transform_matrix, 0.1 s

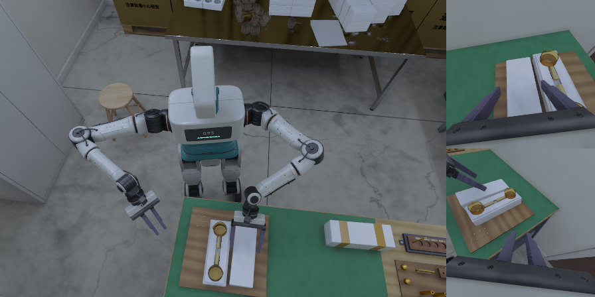R 492 -241 173, 53 37 -76, 57 -82 0, 27. L 588 123 108, 63 -14 -76, -22 -97 0, 111. Base. Camera 816 -1 1359, -51 5 -86, 9 100 0
right matrix: 0.628 0.566 0.534 0.492 0.430 -0.824 0.368 -0.241 0.648 -0.002 -0.761 0.173; gripper: 0.027
left matrix: 0.745 -0.223 0.629 0.588 -0.171 -0.975 -0.143 0.123 0.645 -0.001 -0.764 0.108; gripper: 0.111
base: 0.000 0.000 0.000

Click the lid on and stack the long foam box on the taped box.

right matrix: 0.628 0.566 0.533 0.492 0.430 -0.824 0.368 -0.241 0.648 -0.002 -0.761 0.172
left matrix: 0.748 -0.222 0.626 0.590 -0.170 -0.975 -0.142 0.123 0.642 0.000 -0.767 0.091
